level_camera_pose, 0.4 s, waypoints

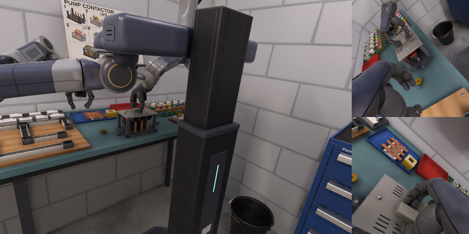R -159 273 911, 0 100 0, -64 0 77, 36, tips 15 21 124, 24 72 125, 6 72 125, -10 40 66, -21 40 59. L -365 236 765, 0 100 0, -77 0 -64, 35, tips 15 -22 124, 24 -72 125, 6 -72 125, -10 -40 66, -22 -40 59. Base. Camera 390, 3 31 95, 100 -9 0
R460568478500600500436500577036t500500500i500500500m500500500r500500500l500500500 L409559441500600500423500436035t500500500i500500500m500500500r500500500l500500500 B500500500

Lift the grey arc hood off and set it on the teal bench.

R460568478500600500436500577021t500508500i500492500m500491500 Li500499500
